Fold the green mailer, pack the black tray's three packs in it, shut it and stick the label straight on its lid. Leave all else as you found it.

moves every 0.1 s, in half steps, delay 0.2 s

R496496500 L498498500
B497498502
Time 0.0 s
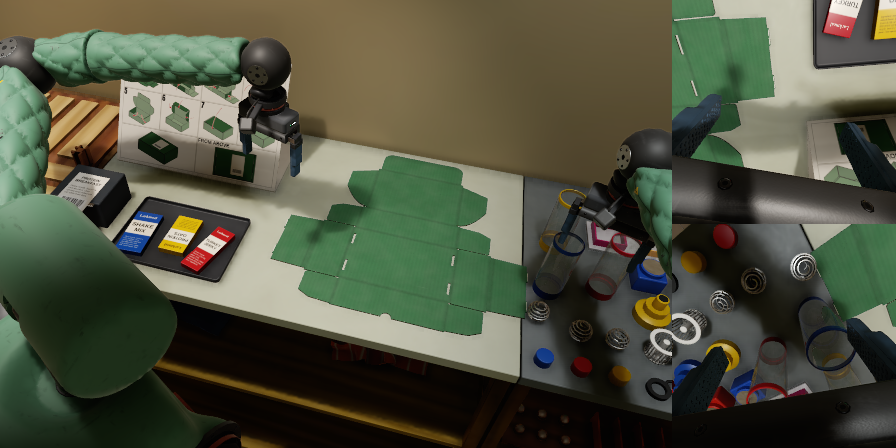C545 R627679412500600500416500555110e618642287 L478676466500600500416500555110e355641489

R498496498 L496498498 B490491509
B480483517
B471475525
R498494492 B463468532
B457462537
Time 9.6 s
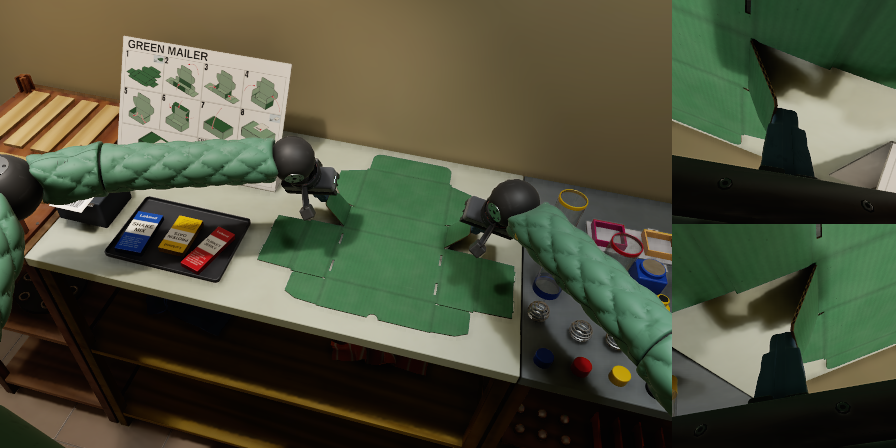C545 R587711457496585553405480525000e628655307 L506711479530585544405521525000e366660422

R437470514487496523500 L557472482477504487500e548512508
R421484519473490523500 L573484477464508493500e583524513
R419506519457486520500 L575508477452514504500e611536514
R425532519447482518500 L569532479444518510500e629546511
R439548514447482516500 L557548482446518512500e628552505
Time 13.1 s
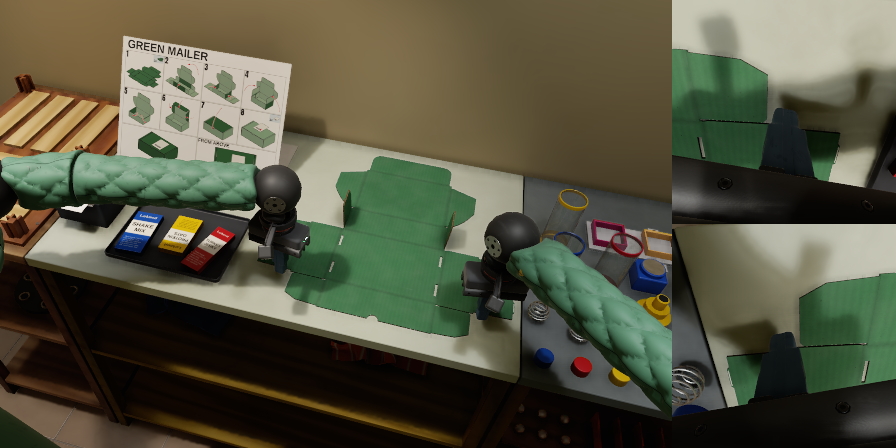C545 R583717404500600500400500509000e634652289 L484717430500600500409500541000e357658420

hold
R498512494 L496514492
R496526490 L494528488
R496528492 L496528492
R496518496 L500518496
R490508500 L508510496
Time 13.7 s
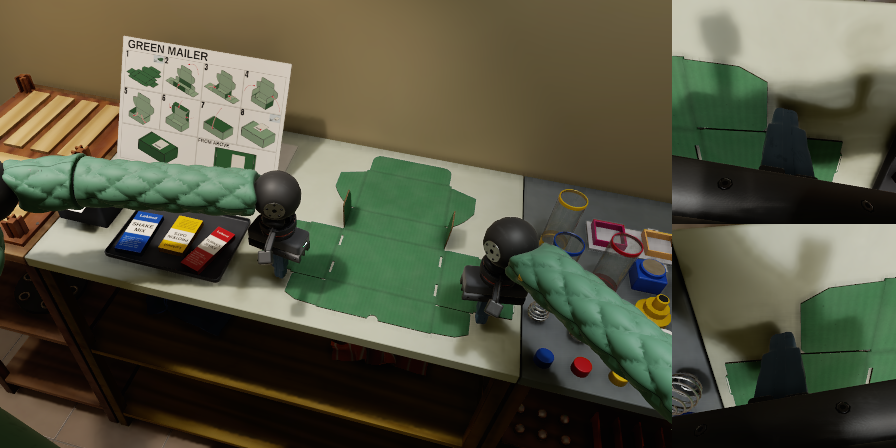C545 R582720404500600500400500509000e634654288 L484720429501600500409500541000e357660420

R482498503504498498500 L514500493504500500500
R484490503520498497500 L510490496518500493500
R490484500538502499500 L504484498533498483500e486490495
R488478498548510500500 L506480494541492476500e478490493
R486474499550518502500 L508476492543482472500e476492493
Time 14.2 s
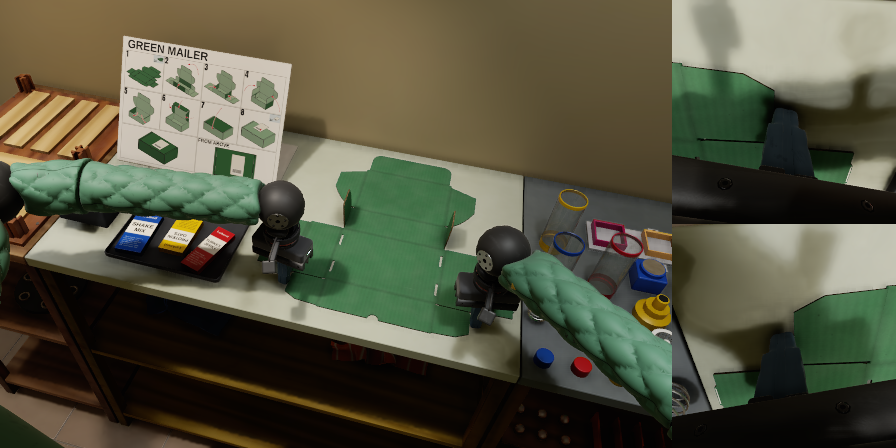C545 R581723404501600509400501508000e636656283 L486723429503600509409499541000e356660420

R484470501550522506500 L510470494541476468500
R480466505546524510500e508520454 L516464493535478467500
R470456507531516519500e505506472 L526458493519486469500
R462454509515504523500e502498492 L532456491501494472500
R472472507507500516500 L522472493495500482500
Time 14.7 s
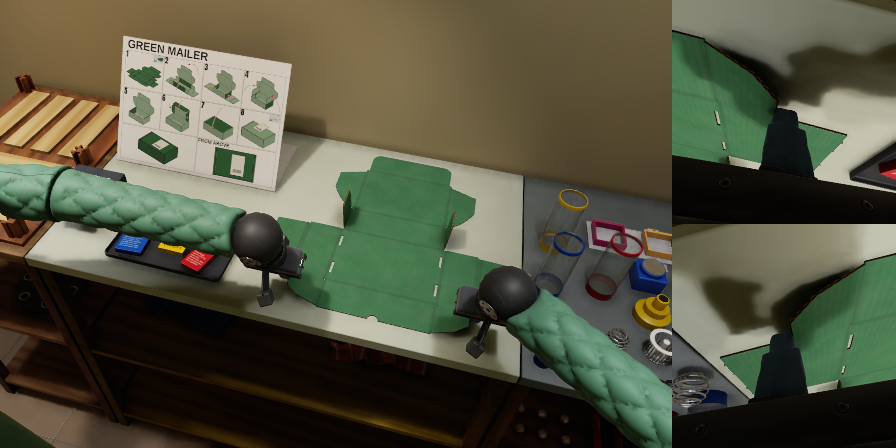C545 R579716404504588547403492524000e639661269 L487716428520588543404509527000e352657419

R486488503
hold
hold
hold
hold
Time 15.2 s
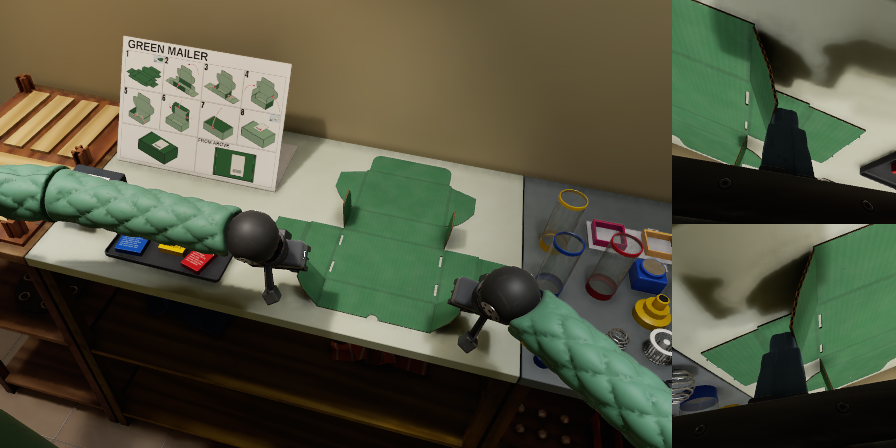C545 R574711405496585553405480525000e639660267 L492711427530585544405521525000e351658418

R498498500 L498498500
L498500500
R498498500
hold
hold
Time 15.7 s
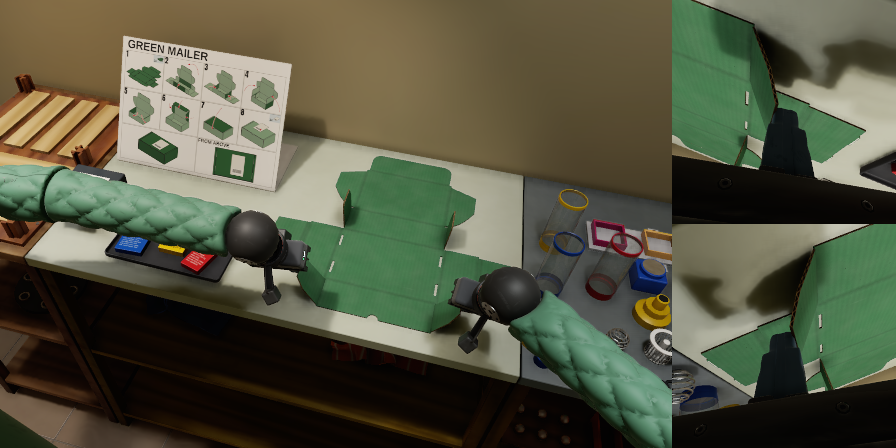C545 R574711405496585553405480525000e639660267 L492711427530585544405521525000e350658418

R466482505494498512500 L528482491492502492500
R436470512487496523500 L557470482479504487500
R421482519473490523500 L575484479464510493500
R419506519457486520500e476472613 L577508479452514502500e579524519
R425532519447482518500e467476629 L571532479444518510500e585538521
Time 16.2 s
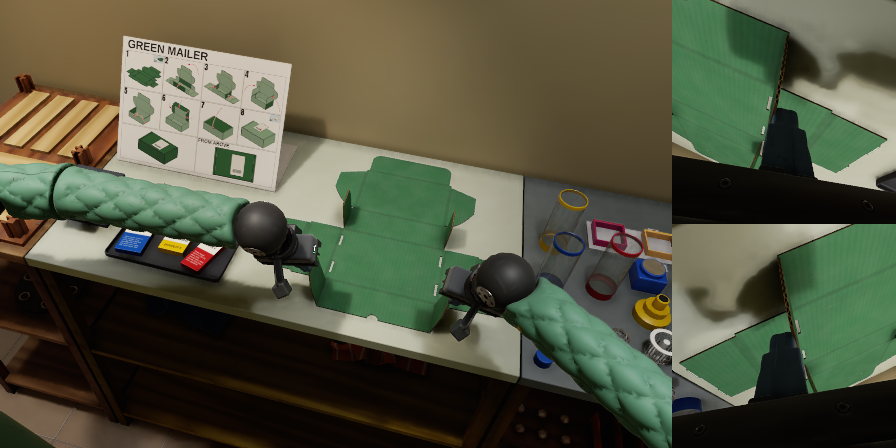C545 R566707407486587547407472525000e639659271 L500707424535587534407528524000e354659419

R437548514447482516500 L557548482446518512500
R458554508466488509500 L538554487466512507500
R472552503 L524552489
R486530497498500500500 L508530492
hold
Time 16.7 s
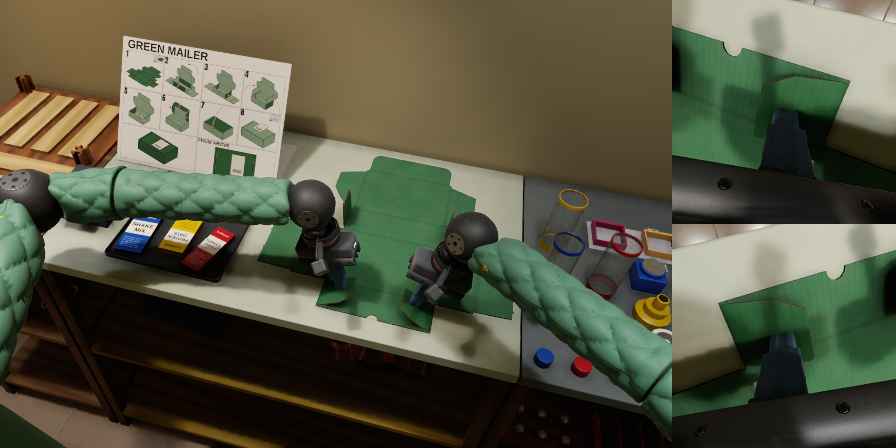C545 R550720412470595508408469524000e631656299 L516720420530595492408531524000e374671424

R498492498 L496494498
R502480500 L494482502
R514454497500500496500e498484500 L482454505500500504500
R528428491500500492500e498470492 L466430507502500508500
R544416486498500488500e498468490 L452416510504500512500
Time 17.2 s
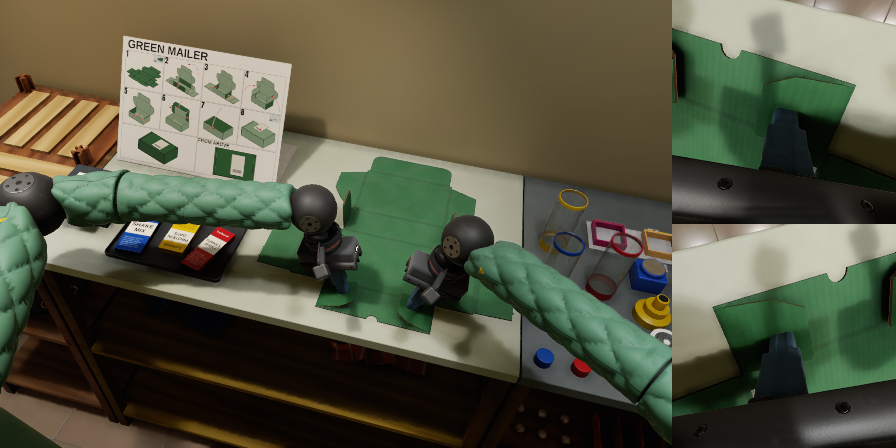C545 R551717411471596507408470524000e631655299 L515717420529595492408530524000e373669424

R552418492493500484500e494466498 L444418508509498514500
R545444538489500486500 L458448490526496509500
R537470589484498491500 L473478467548494500500e488448490
R530488613480498493500 L484494461558494496500e500446490
R528486617480498493500 L486496458560494494500
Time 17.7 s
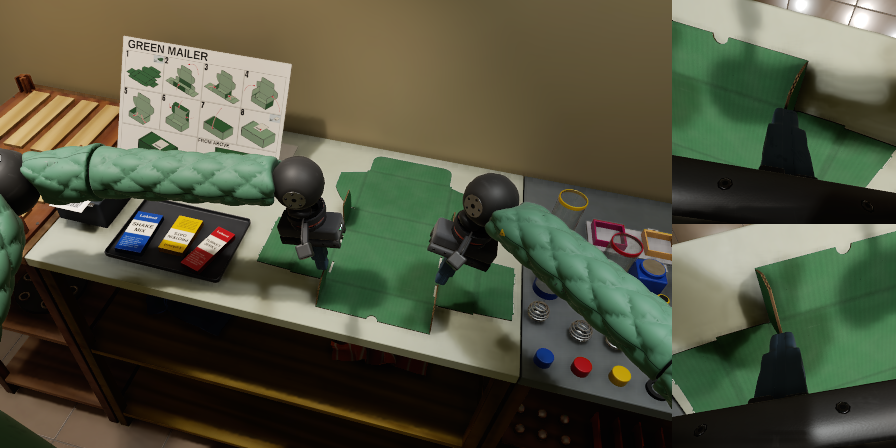C545 R562701415481598502405481525000e630647299 L505702420521597507405519526000e368657422

R528484613482498493500e423488631 L487502462560494494500
R528484611482498493500 L489510468560494496500
R528490613482498491500 L491524478560494496500
R528502613482498493500 L496534490558494494500
R526522605482498493500e381532635 L496538498556494494500e566512509
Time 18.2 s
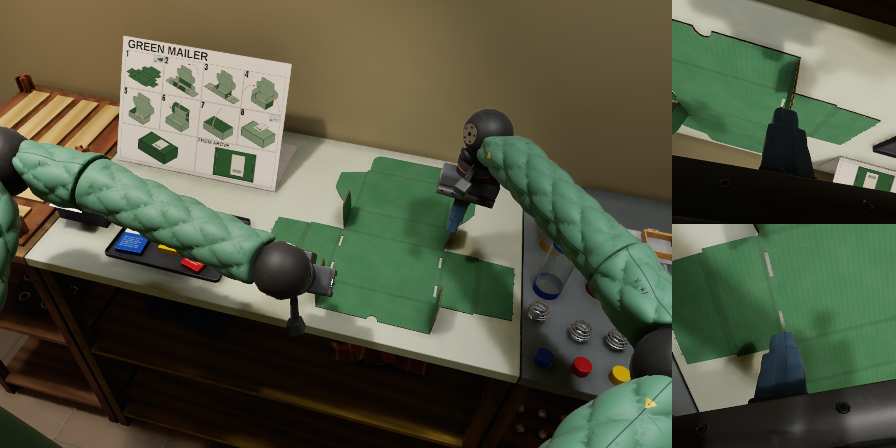C545 R571697447486597482404491526000e613642330 L502704411524577559404508528000e371644420

R522540593484498493500e375544629 L498538498554494496500e574514509
R512532558490498494500 L498522496536496497500e550516506
R503512520 L498506496
L498496496504500500500
hold
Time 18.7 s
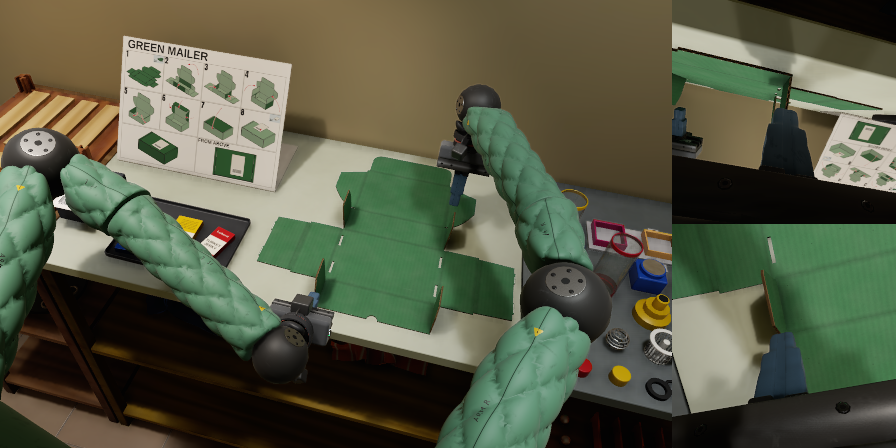C545 R577704470491594468403499525000e587648358 L502713410523544587403500525000e387645422

R498500498500500498500
hold
hold
hold
R498498498 L500496500
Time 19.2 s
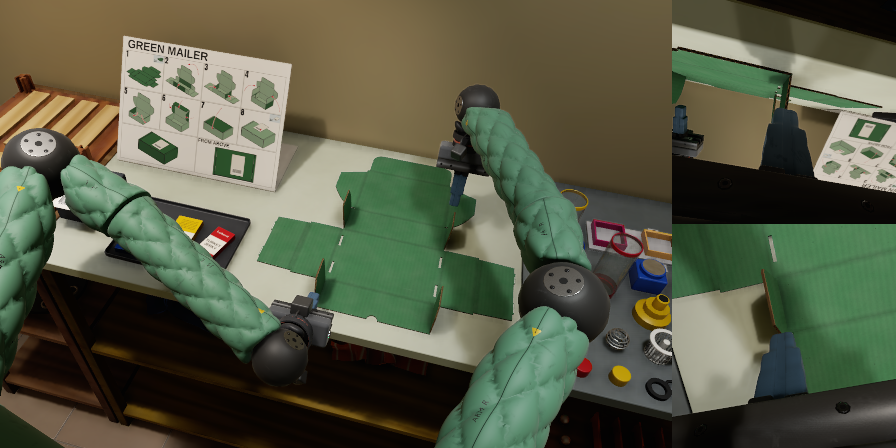C545 R577704470492594468403500525000e586648359 L501713410523544587403500525000e387645422

hold
hold
hold
R496498496500500500528 L498498502500500500528
R496504494498502500500 L498500508502502498500
R496514490496502500500 L501504516506502498500
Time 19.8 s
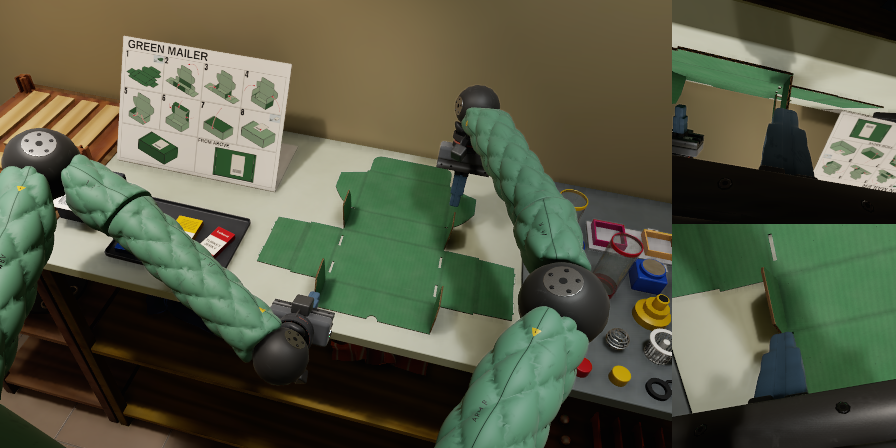C545 R577704470492595468403500525000e586649359 L502713411523544587403500525000e388645422

R493522486492500502500 L503506522508500498500
R495526484492500502500 L505508524508500498500e502510502
R495528484492500502500 L505508524508500498500e502508502
R493526484492500502500 L505506524508500498500e504512502
R493522484492500502500 L505504524508500498500
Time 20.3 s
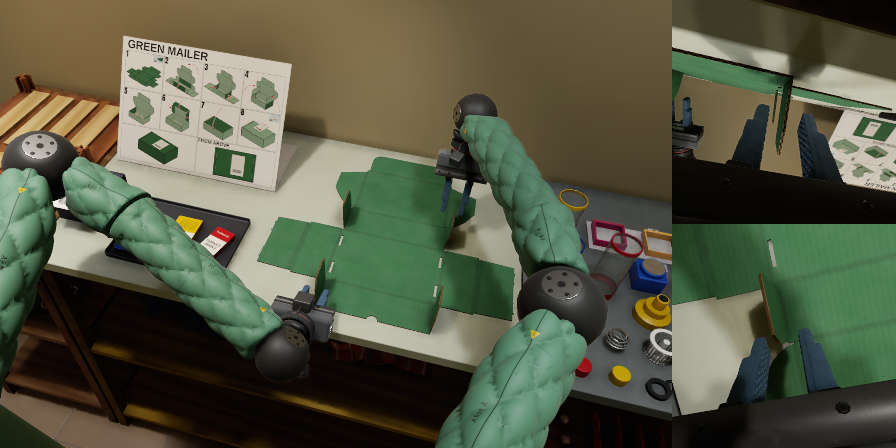C545 R576709467490593464403500526028e587651359 L503715415524539589403500526028e387647422

R496512490 L503502514
L498500504
hold
hold
hold
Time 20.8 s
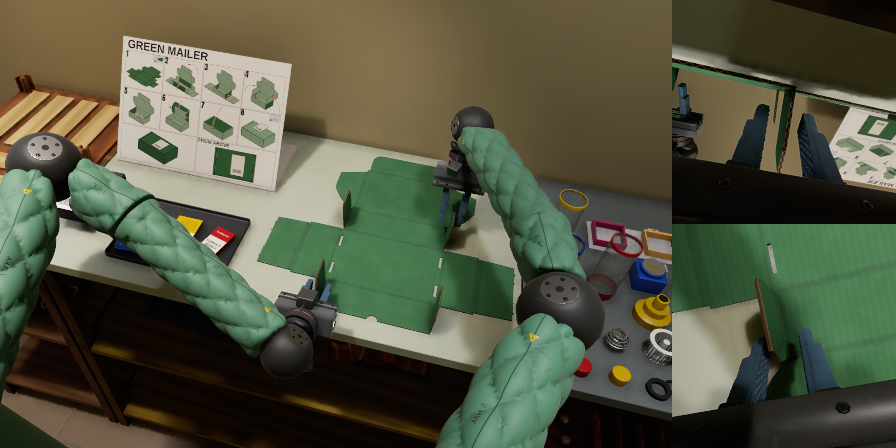C545 R576715465489591459403500526028e587654360 L504716420524534591403500526028e387648422

hold
R498496496 L500496498
hold
L498496496
hold
hold
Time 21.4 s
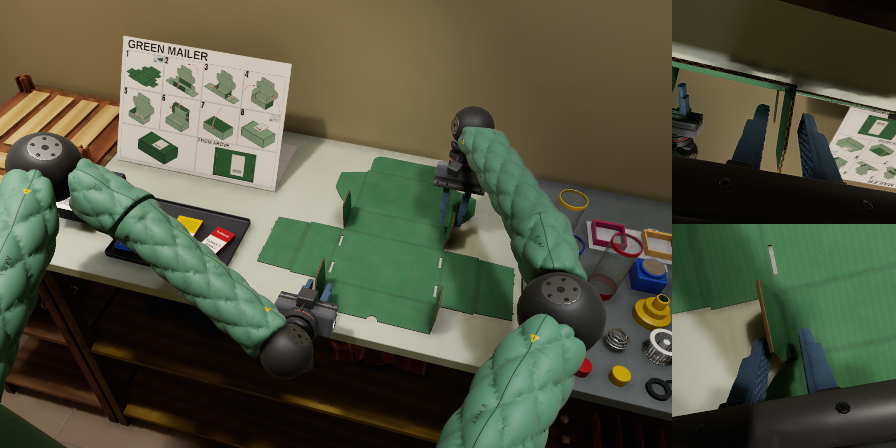C545 R576715465489591459403500526028e588654359 L504716420524534591403500526028e388648422

hold
R498496498500500500472 L498498500500500500472
hold
hold
hold
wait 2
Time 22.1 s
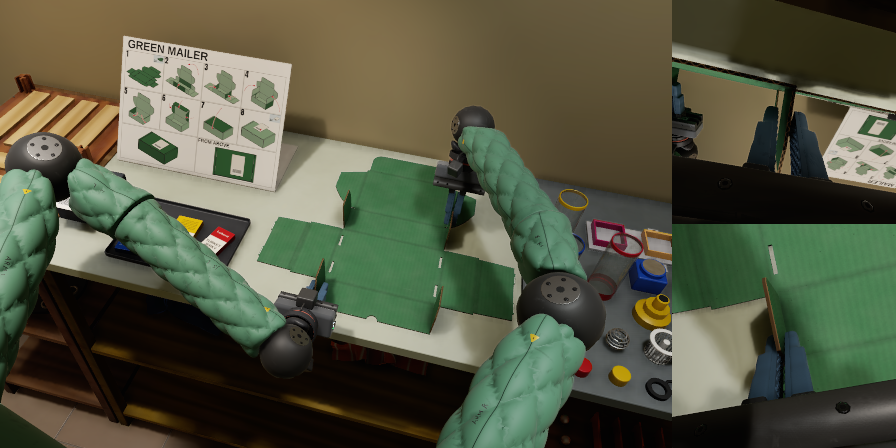C545 R576714465489591459403500526002e588654360 L504716420524534591403500526003e388648422

R498496496504500498500 L498496498498500500500
R496492494510500496500 L498492500490500502500
R496488490522500493500 L500488506474500507500e476496497
R495482484538500489500 L500482512454498512500e460488496
R495478478552500486500 L503480520439498516500e448510500
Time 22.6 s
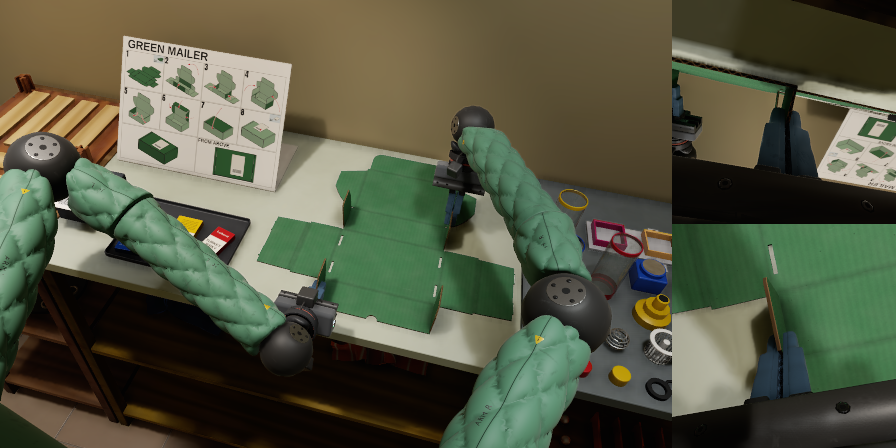C545 R575714464491593464403500526002e593652355 L504716421524540588404500526002e385646422

R493478472561498484500 L505480526427498521500e458522502
R491480468567498483500 L505484530421498521500
R491486464571498481500 L507488532419498521500
R490488460573498481500e570502393 L507490536417498523500
R490496460567498481500e557512408 L507498534421498521500
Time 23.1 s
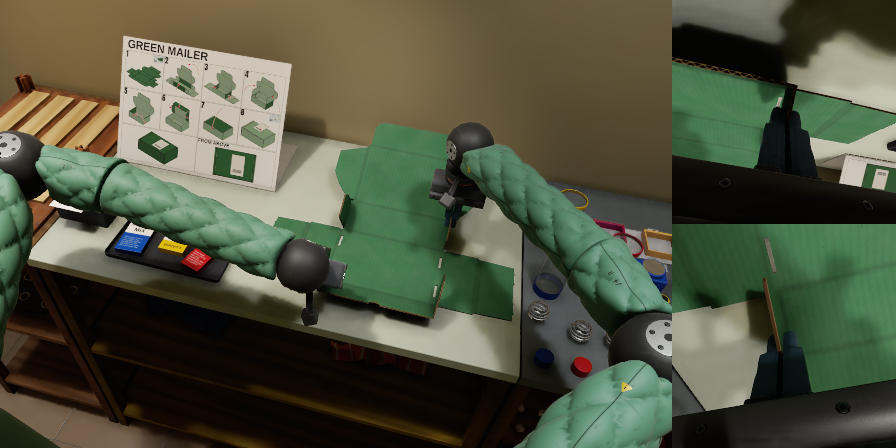C545 R574709459504599511404501527002e611644332 L506712426515583554404500527002e376647421

R493500462561498484500e541512426 L507502532427498519500
R491506466557498484500e534528443 L505506526437500516500
R493510468552498486500e530550457 L503506520448500514500
R493512474546498488500e525558469 L501504514462500509500
R495512478534498491500 L500502506480498505500
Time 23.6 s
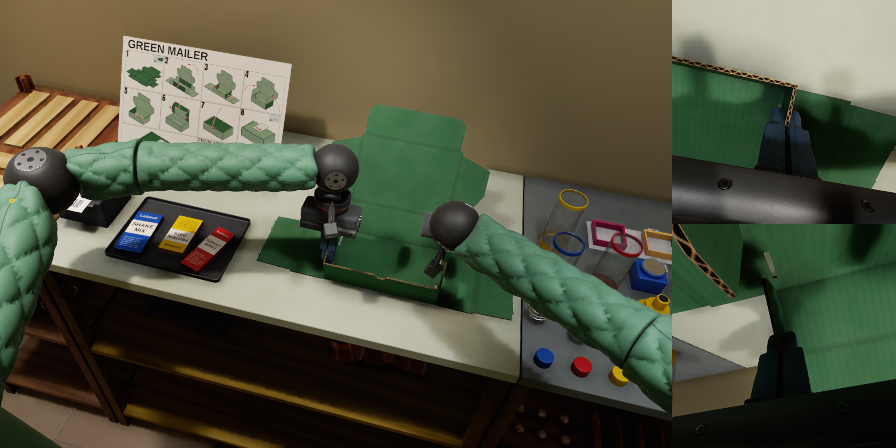C545 R571707449519571568404500527002e627646306 L508711435496599485403500526002e385657424

R495510486524500493500 L498498500492500502500
R496508490516500495500
R498506494510500496500
hold
hold
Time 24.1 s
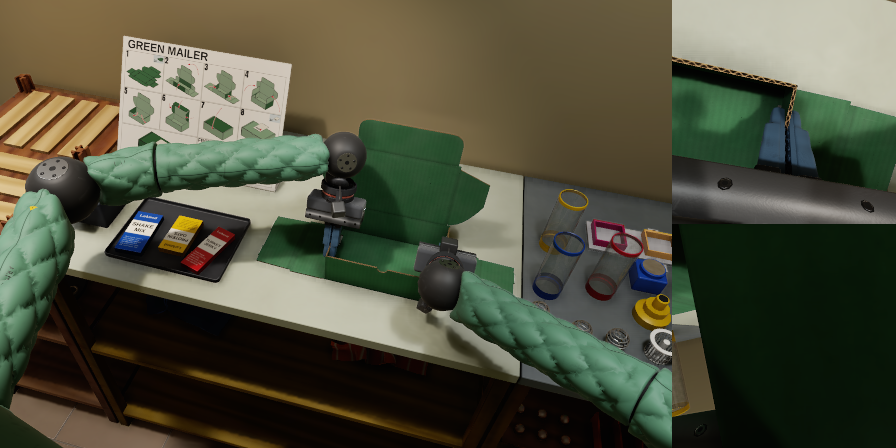C545 R570709444523543587403500526002e632658298 L508712437491594467403500526002e390662424

hold
R500506500 L498498500498500500514
R500510500 L498488500
R500514500 L496444500
R500516500 L484402507502500498500
L447424528510504496500e462466495
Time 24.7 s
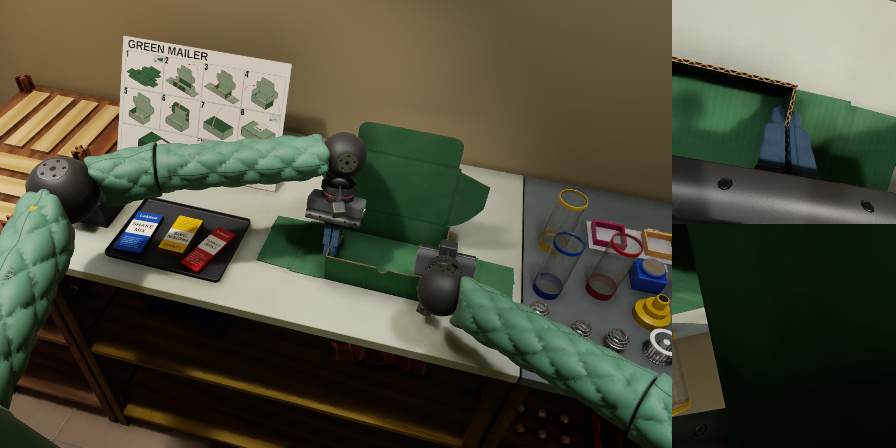C545 R570709444523542588403500526002e632659298 L508711437491594468403499526015e390660424

L410472549516508493500e424482495
L388500560518512491500e404502494
L386512562520512493500e400512490
L396522560522512493500e407516488
L406538558522512493500e411526485
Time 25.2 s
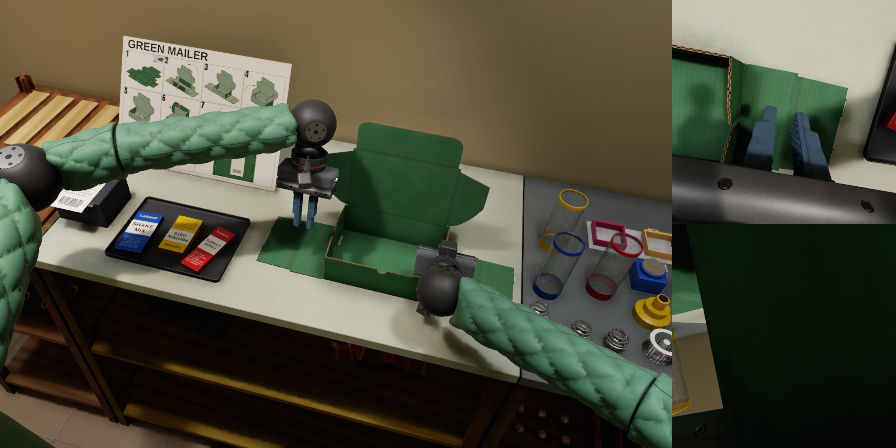C545 R570709444523541588403500526002e632659298 L489699448494598480405501532016e368655422

L434572547522510493500e436542490
L461594535520510493500e460550496
L483566519514508495500e482534499
L494522506
hold
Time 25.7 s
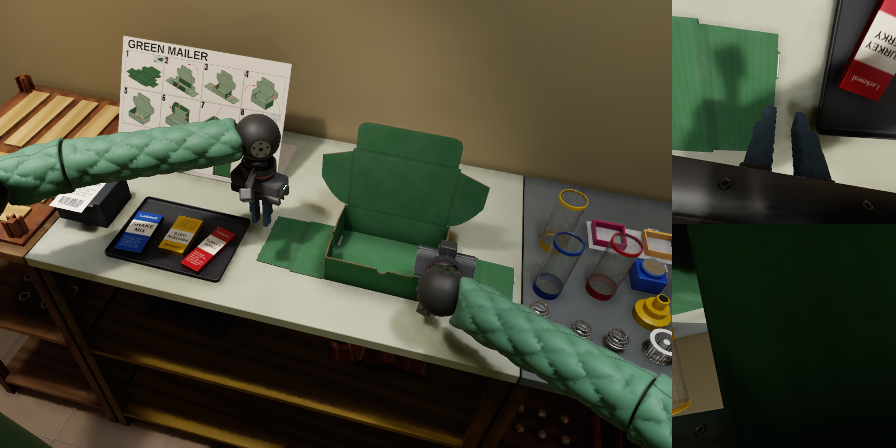C545 R570709444523541588403500526002e632659298 L471714460499600498409500541016e352662419

hold
hold
hold
L496514498500500500484
L494528498
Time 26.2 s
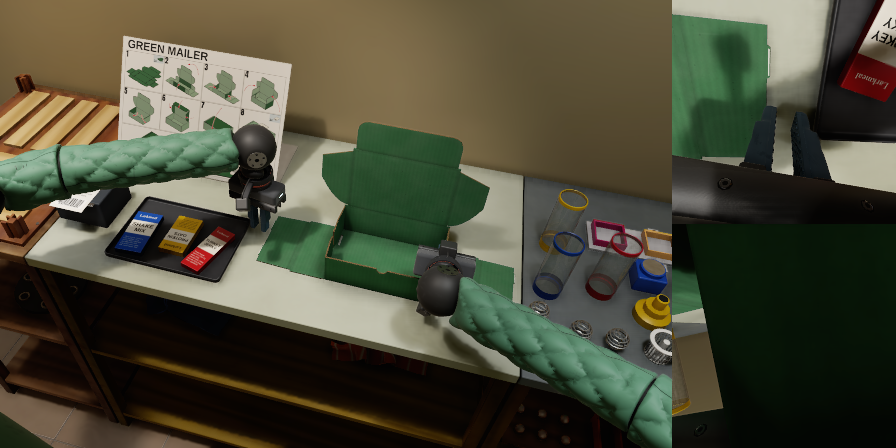C545 R570709444523541588403500526002e632659298 L470717461500600500409500542016e351663419

L496530500
L500520500
L512510496
L522498491502500498500
L518488493518500491500
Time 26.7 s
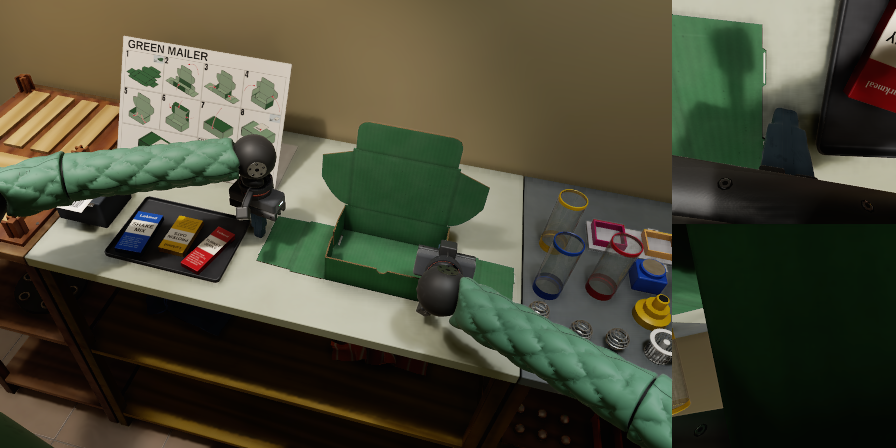C545 R570709444523541588403500526002e632659298 L470723461500600500409500542000e350666419

L508480500533498485500e472492491
L508470498541490480500e468490489
L512466498543482478500e470490489
L516462497543478476500
L522456497537478475500
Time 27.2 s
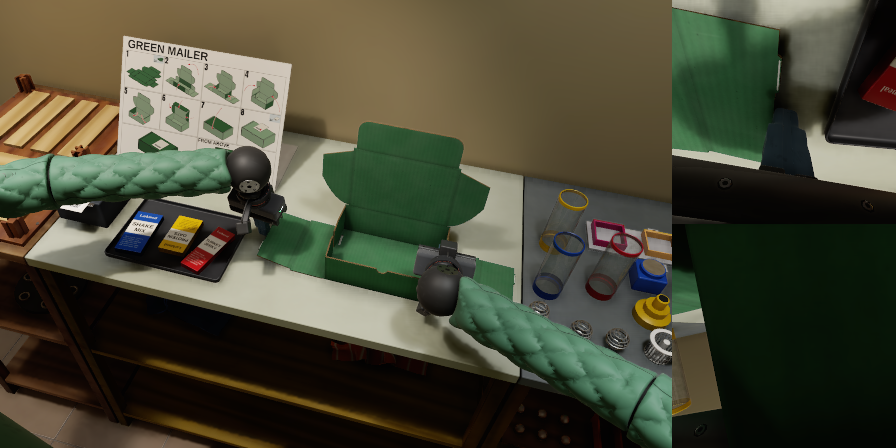C545 R570709444524541588403500526002e632659298 L473719460509596525407499537000e346664418

L530448495523480473500
L538444495509486474500
L548442496499498480500e522492507
L556440496497508486500e536486511
L566442493e551480514
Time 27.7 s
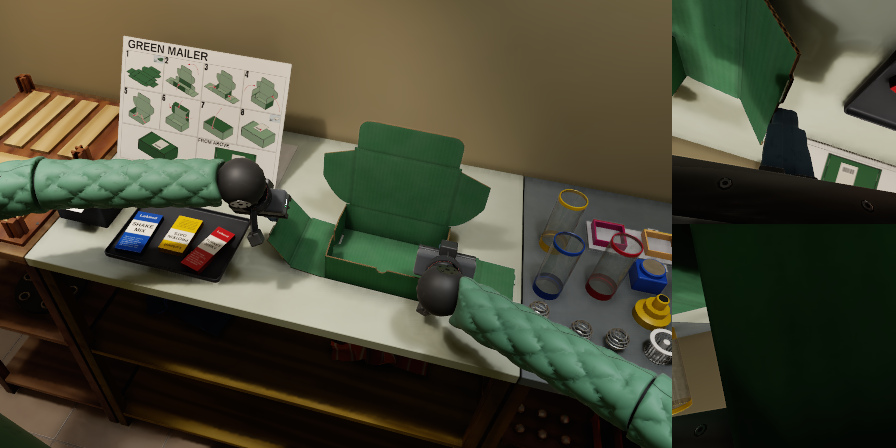C545 R570709444524541588404500527002e632659298 L480707460522585548403513522000e343662416

L568452489
L544470492
hold
hold
hold
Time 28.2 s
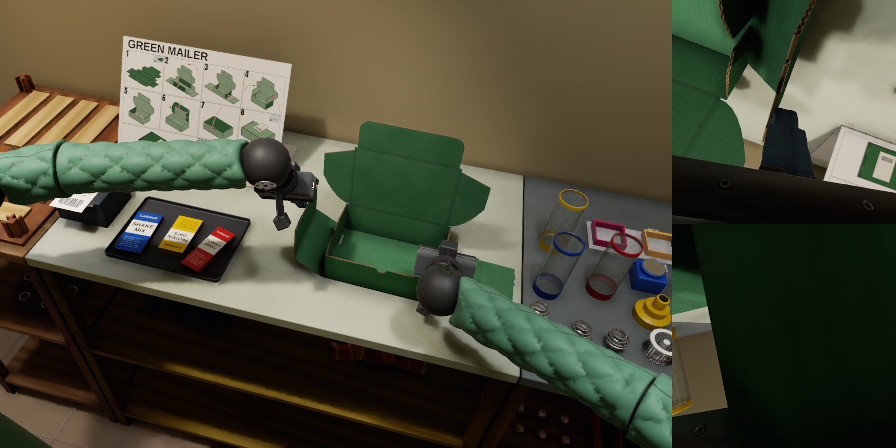C545 R570709444524541588404500527002e632659298 L494696458527585546405517525000e354657419

hold
L514478499505500518540
L532460497509500534540
L556464488507500526540
L569486481504500510540e588480511
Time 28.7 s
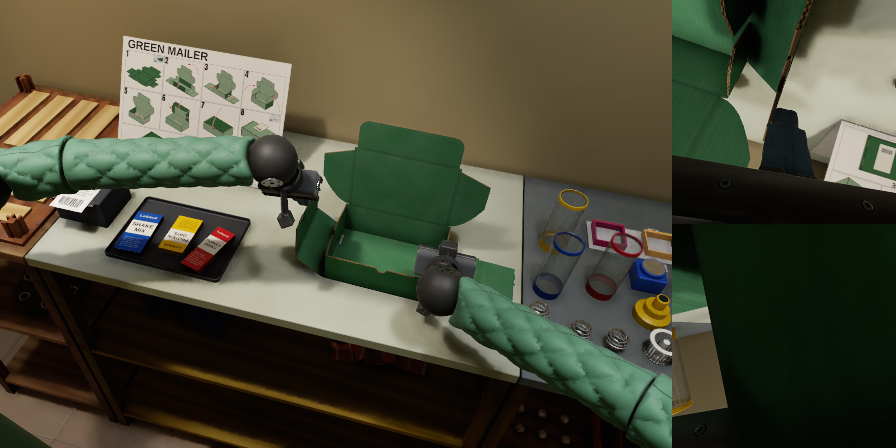C545 R570709444524541588404500527002e632659298 L496693458520586548404509526000e357655420

L571508479502500502540e580500511
L567526481500500500523e572510509
L553542484
L538550489
L518560493
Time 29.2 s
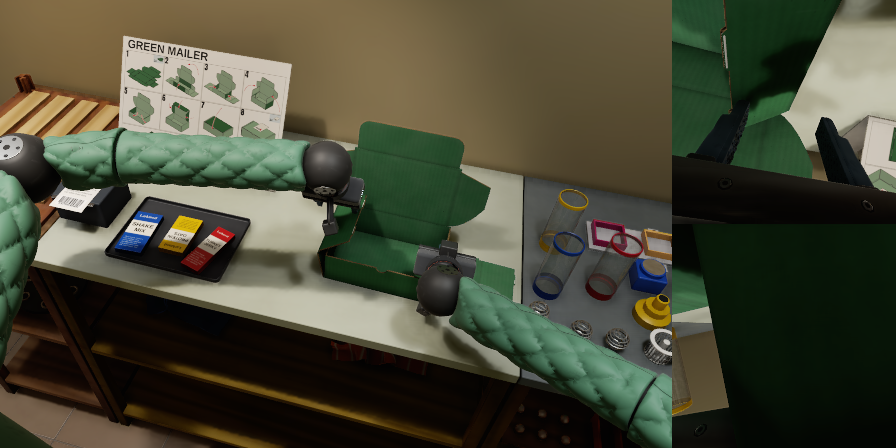C545 R570709444524541588404500526002e632659298 L514694454513586550403500526062e379648422

L504562498
L492560500502502506500e514528505
L484552503503502514500e518514503
L476540505503500516500e514508501
L470530505505500516500
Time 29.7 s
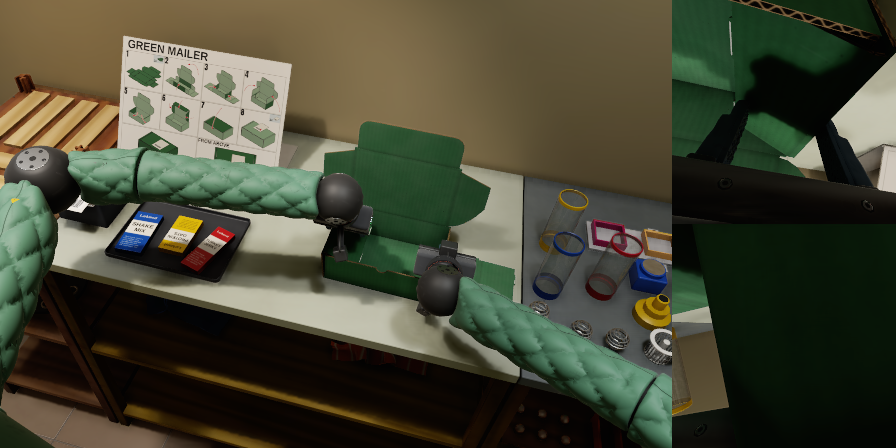C545 R570709444524541588404500526002e632658298 L517711453510585551404495526062e385656424

L478512505
L490502500500500504500
hold
hold
L498498498500500500460
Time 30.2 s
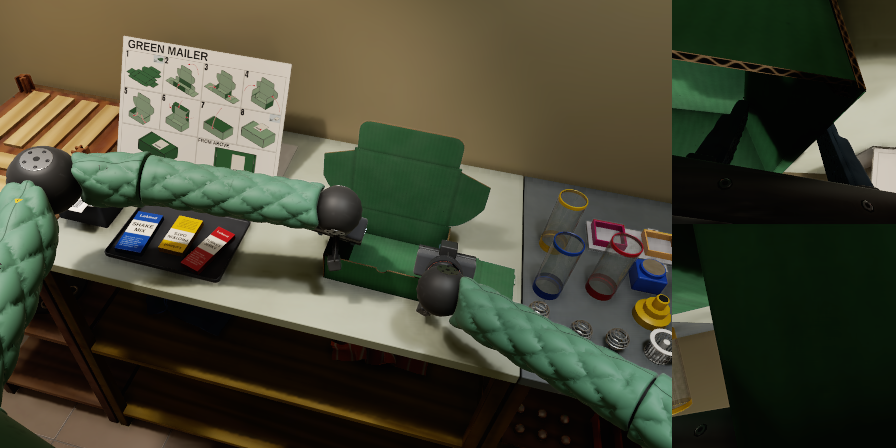C545 R570709444524541588404500526002e632659298 L513715454503585553404488526063e385656424

L498498500500500500460
L498498500500500500460
L496496500500500500460
L494496500500500500467
hold
hold
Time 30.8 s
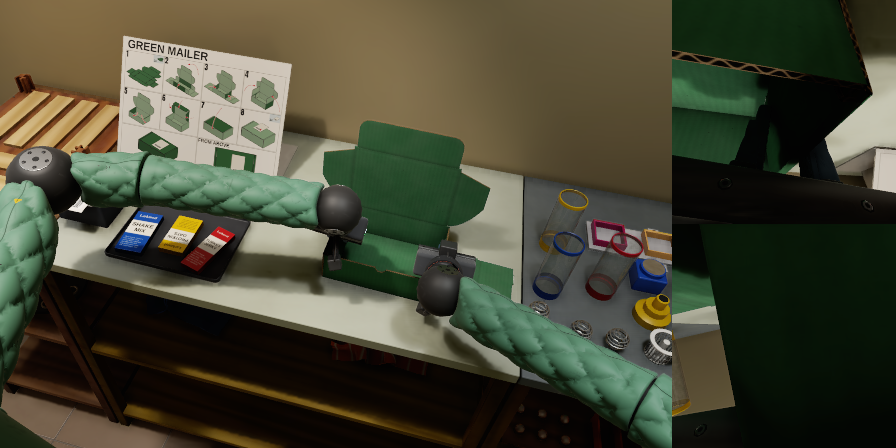C545 R570709444523541588403499526002e632659298 L513715454505585552404490526024e385656424

hold
R500516500498500500500 L494502500500498506500
L498508502
hold
hold
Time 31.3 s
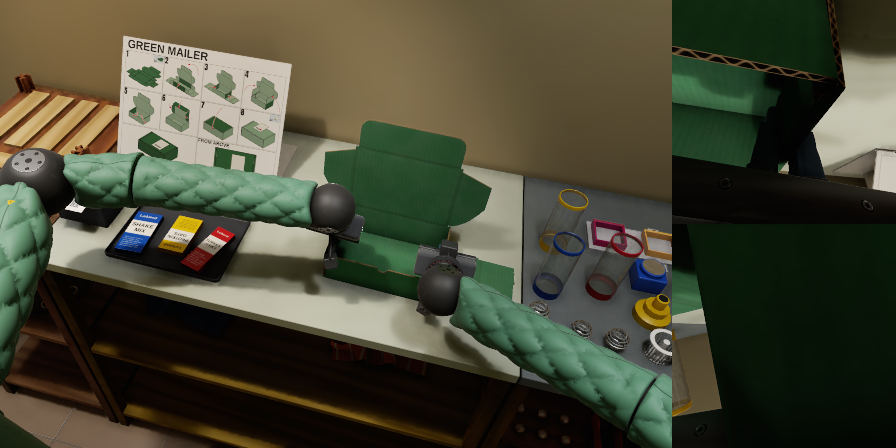C545 R570709444524541588404499526002e632659298 L513714453509585552404493528009e382657424

L498508502500496512509
L496514502498496502500
L496520502496494492500
R498516500 L496524502496496488509
L496534502498498496497
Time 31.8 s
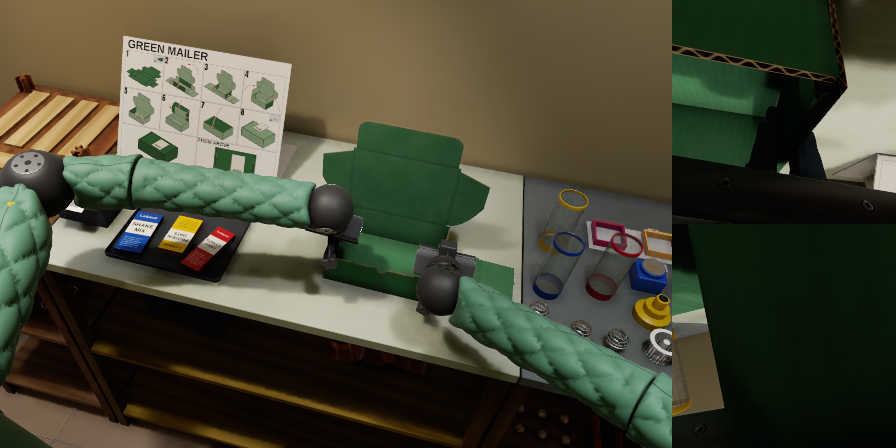C545 R570709444524541588403500526002e632659298 L513715454511586551404497527010e381658424

L498522502
hold
L498502500502500502509
hold
hold
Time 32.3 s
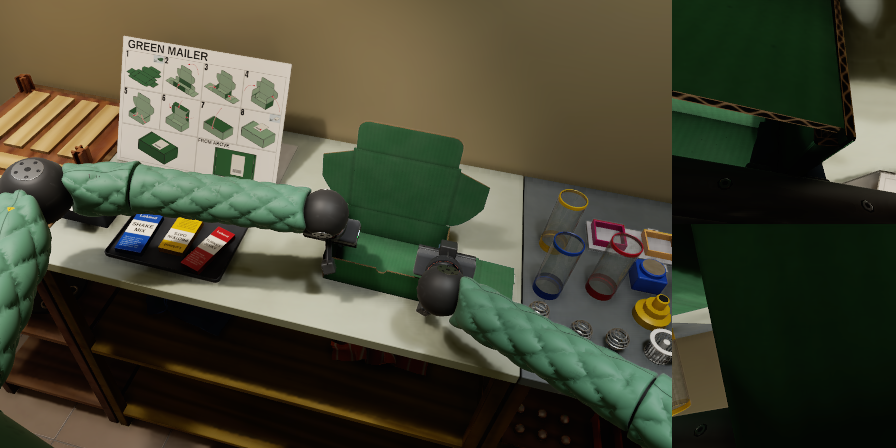C545 R570709444523541588403500526002e632659298 L513720454514586549403500526010e379663424

hold
L496502500500498500500
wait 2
R500510500498500500514
R500502500
R500496500
R498484500
R498452500
R498426498496500500500e494462498 L492502502e506500502
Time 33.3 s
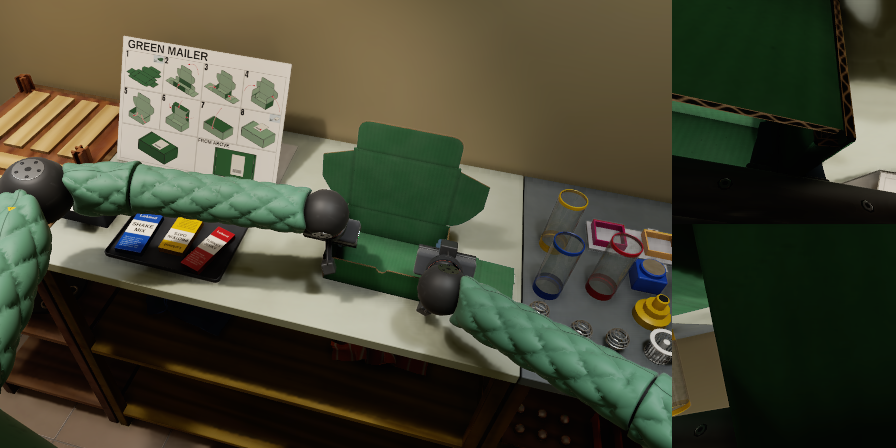C545 R570710444523542588403500526016e632658298 L513720454514586549403500526010e379662424

R500434494478498503500 L474502507
R502454490458494506500 L454502512
R507484480448492510500 L440502514
R513510465442492510500 L437502516e448506494
R518532457438492510500 L437502516502500500509
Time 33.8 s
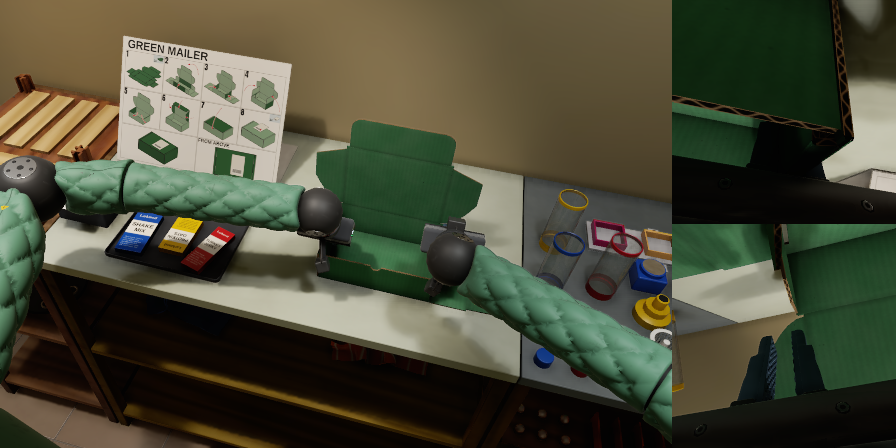C545 R571697443521556580403502524016e630647297 L508720455513586549403500526010e375662424

R516540459438492510500 L437502516
R511550470440492512500 L437502516
R505554480438492512500e473498571 L435502518
R502560490438492510500e463502589 L435502518
R498560496440492508500e458514600 L435502516
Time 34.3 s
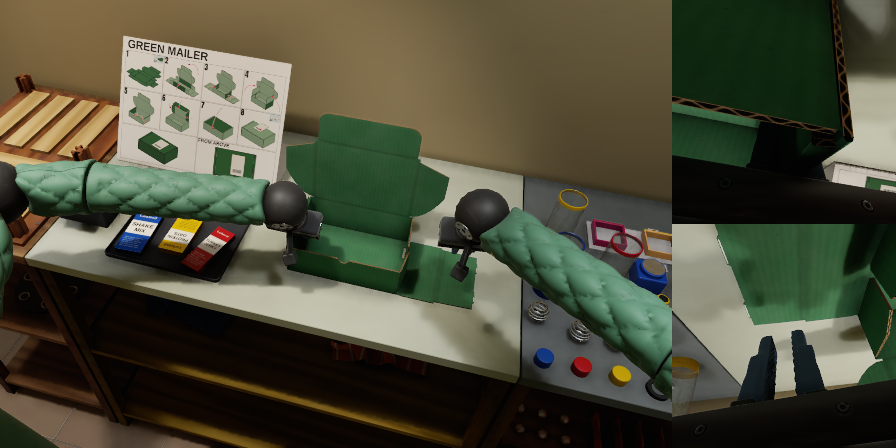C545 R575706434507593535401502514016e626639303 L490720460513586550403500526010e356662420

R496542496458494508500e467518577 L452502510
R496514498482498503500 L478502505
R500498496
hold
R500498498502500500484
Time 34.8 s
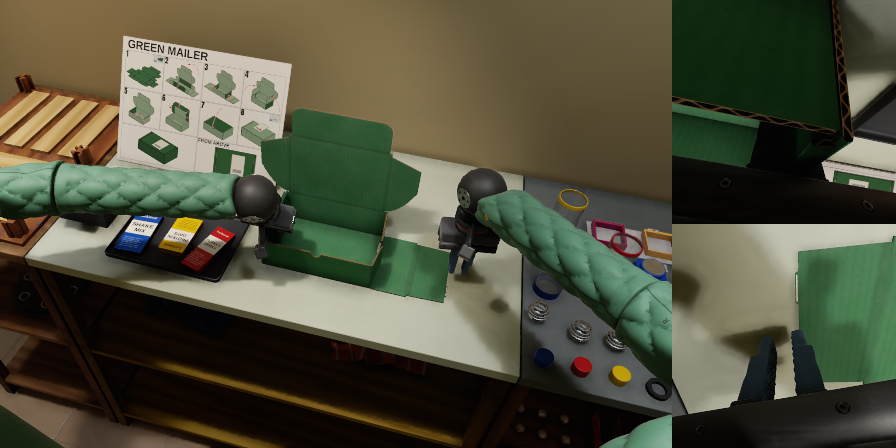C545 R575717433500600499400500508016e620640316 L480720463513586550403500526009e348663418

R500510502 L496506500
R502526504 L496512500
R502530502 L496514500
R500522500
R490512502
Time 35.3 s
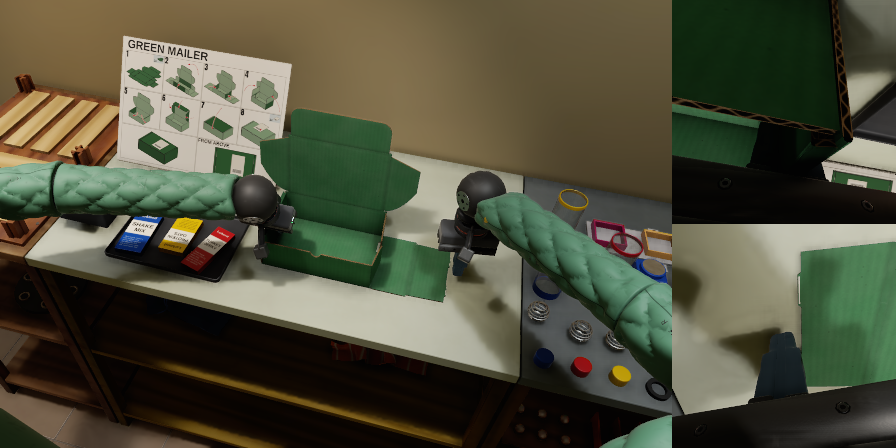C545 R576720433500600500400500508000e621642316 L480720463513586550403500525010e347663418

R476502507
R476490507514500497500
R488480502532500497500e515498469
R492472500544506496500
R488468502548516494500
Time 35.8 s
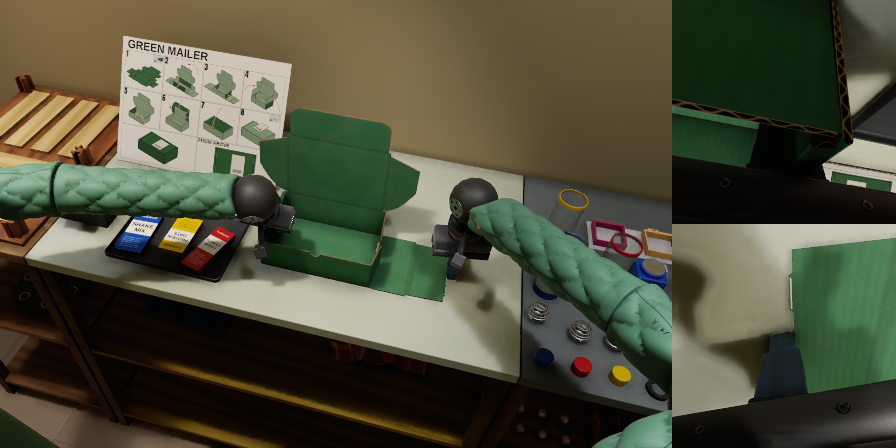C545 R574723434501600504400501508000e621643317 L479720463513586549403500525010e347663418

R484462507548522498500
R478456509548522502500
R472448511538520509500
R464444513523516517500e502498496
R455438518513506520500e494492510
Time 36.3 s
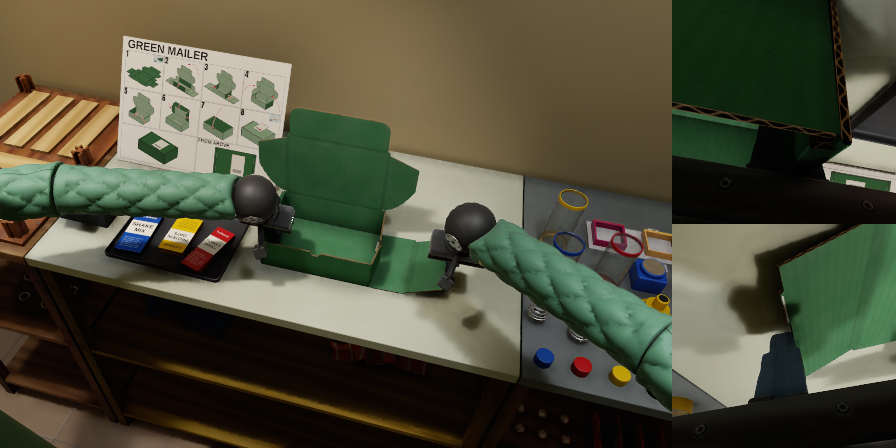C545 R571714436509588547403496525000e628642302 L479720463512586549403500525010e347663418

R449438522507494514500e487486523
R441444524502492508500
R433446527502496504500
R449464520
R474484509
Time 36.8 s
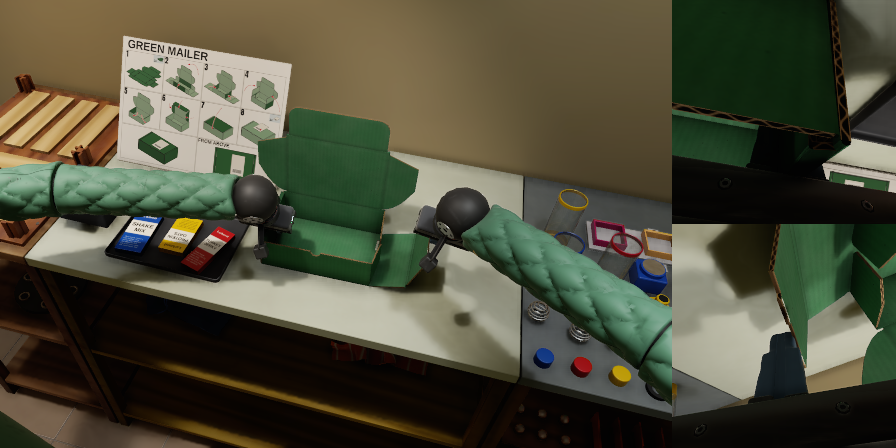C545 R560700441499585553405483525000e625638304 L479720463512586549403499524010e348663418

hold
hold
R486476505495500482540
R470458513491500466540e444438564
R441462520493500472540
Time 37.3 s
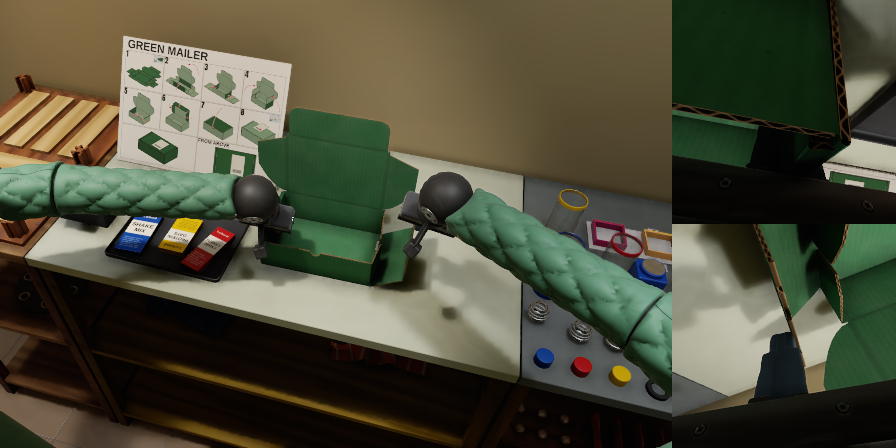C545 R554696443499584554405483525000e623636308 L479720463512586549403499524010e348663418

R427486519498500488540
R425510519500500498528
R433526517
R442540514e464506555
R458550510e472514547
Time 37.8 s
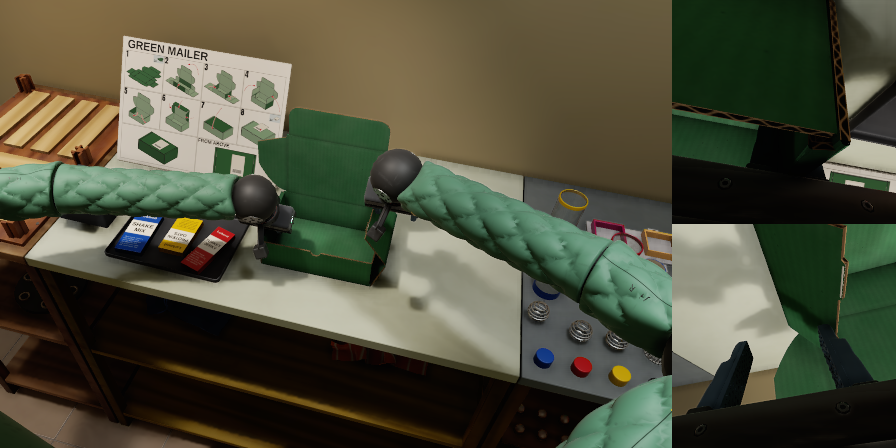C545 R540691448513586550403500525062e611626323 L479720463512586549403500525010e348663418

R478560505
R496566500500500498500
R508558496498500492500
R514550493496500488500
R520540491495500484500
